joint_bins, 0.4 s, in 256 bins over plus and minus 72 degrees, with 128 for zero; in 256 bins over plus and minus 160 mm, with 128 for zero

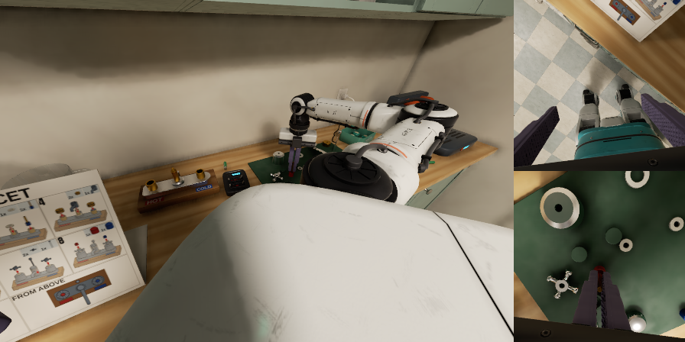R joints 89 126 -95 99 -91 85 55, 136 -659 52, 0 0 -100, -99 -12 0, 7. L joints 127 19 -82 103 -51 100 -90, 304 29 324, 0 0 -100, 0 -100 0, 128. Torso joints 395. Base. Head -71 39. Camera 97 -81 494, 25 -73 -63, -95 -32 0

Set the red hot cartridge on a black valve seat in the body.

127 125 136 132 129 135 135 0 128 128 128 128 128 128 128 255 129 128 128 128 128 128
